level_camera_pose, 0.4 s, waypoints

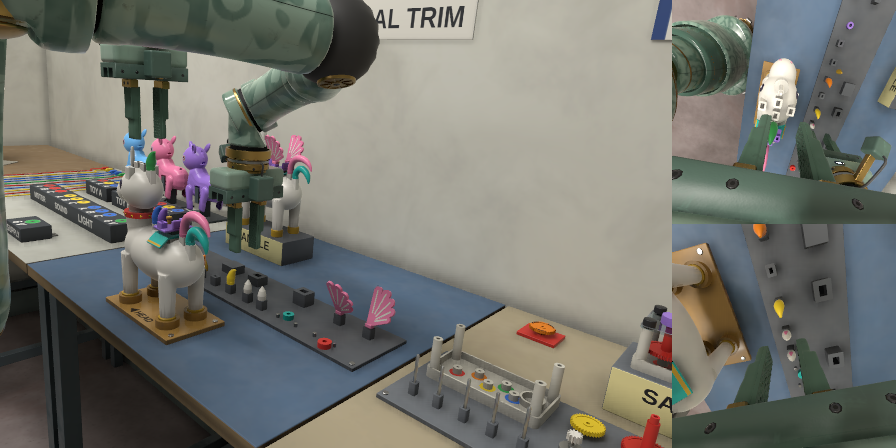R -126 250 790, 0 100 0, 68 0 74, 28. L -275 83 774, 2 100 0, 68 -1 74, 28. Base. Camera 355, 2 25 97, 100 -8 0
R468562447500600500568500574028 L431521444502600500568499574028 B500500500

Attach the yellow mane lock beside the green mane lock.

R462570453500600500568500574028 L414531474501600500568499574025
